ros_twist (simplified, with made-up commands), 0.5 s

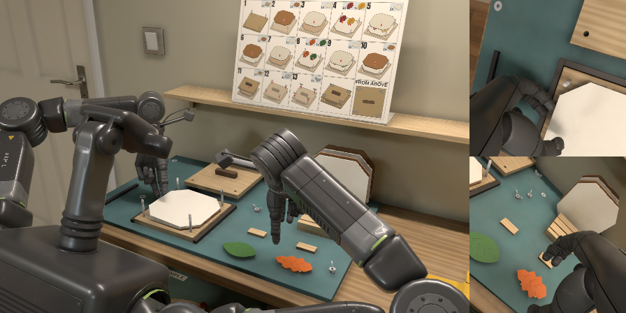R 433 -235 125, 0 0 -100, 99 17 0, 63, tips 15 8 124, 24 85 126, 6 86 125, -9 40 66, -21 39 59. L 535 149 65, -37 -47 -80, -43 -68 60, 37, tips 15 -22 124, 24 -75 126, 6 -73 125, -10 -41 63, -22 -39 57. Base. Camera -238 -512 578, 80 46 -39, 49 -87 -1

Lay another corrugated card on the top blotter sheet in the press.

right_twist: {linear: {x: 0.000, y: 0.001, z: 0.000}, angular: {x: 0.00, y: 0.00, z: 0.00}}
right_gripper: {position: 0.062}
right_thumb: {thumb_x: 0.000, thumb_y: 0.000, thumb_z: 0.000}
right_index: {index_x: 0.000, index_y: 0.000, index_z: 0.000}
right_middle: {middle_x: 0.000, middle_y: 0.000, middle_z: 0.000}
right_ring: {ring_x: 0.000, ring_y: 0.000, ring_z: 0.000}
right_little: {little_x: 0.000, little_y: 0.000, little_z: 0.000}
left_twist: {linear: {x: 0.003, y: 0.026, z: 0.065}, angular: {x: 0.00, y: -0.03, z: 0.00}}
left_gripper: {position: 0.037}
left_thumb: {thumb_x: 0.000, thumb_y: 0.000, thumb_z: 0.000}
left_index: {index_x: 0.000, index_y: 0.005, index_z: -0.001}
left_middle: {middle_x: 0.000, middle_y: 0.000, middle_z: 0.000}
left_ring: {ring_x: 0.000, ring_y: -0.001, ring_z: 0.003}
left_little: {little_x: 0.000, little_y: 0.000, little_z: 0.005}
cmd_vel: {linear: {x: 0.000, y: 0.000}, angular: {z: 0.000}}
